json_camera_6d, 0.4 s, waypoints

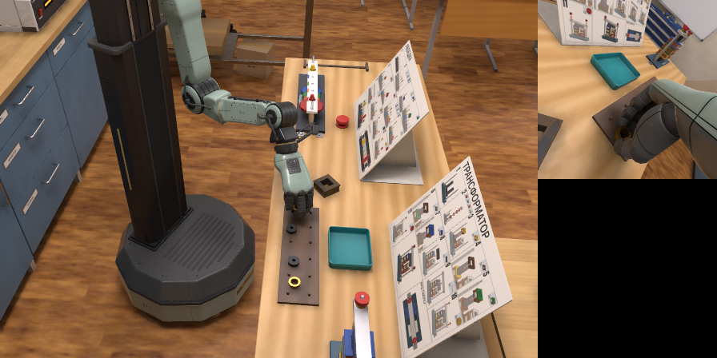R 83 78 1459, -2 75 66, 29 64 -72, 22, tips 19 30 149, 31 71 151, 8 71 151, -14 49 79. Base. Camera 1053, 2 -75 -66
{"arm": {"position": [0.083, 0.078, 1.459], "rotation": [0.958, -0.176, 0.229, 0.288, 0.636, -0.716], "gripper": 0.022, "thumb": [0.019, 0.030, 0.149], "index": [0.031, 0.071, 0.151], "middle": [0.008, 0.071, 0.151], "ring": [-0.014, 0.049, 0.079]}, "base": [0.000, 0.000, 0.000]}

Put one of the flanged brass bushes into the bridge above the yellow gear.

{"arm": {"position": [0.085, 0.054, 1.459], "rotation": [0.944, -0.203, 0.259, 0.329, 0.628, -0.705], "gripper": 0.003, "thumb": [0.021, 0.051, 0.144], "index": [0.029, 0.062, 0.147], "middle": [0.007, 0.062, 0.146], "ring": [-0.014, 0.049, 0.075]}, "base": [0.000, 0.000, -0.001]}
